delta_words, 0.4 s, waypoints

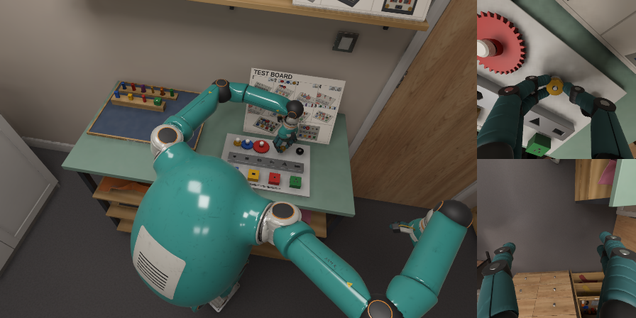R 531 811 288, 0 100 0, 17 0 98, 126, tips 0 -75 146, 12 74 147, -12 74 147. L 258 983 810, 0 100 0, 92 0 39, 17, tips 0 17 145, 12 -17 146, -12 -18 146. Base. Camera 1824, 4 80 60, 100 -5 0

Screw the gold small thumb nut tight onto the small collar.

R right 0i500500500m500500500 L right 1 up 1 near 1 cw 36 close 15t500476488i500519491m500521491 B500500500
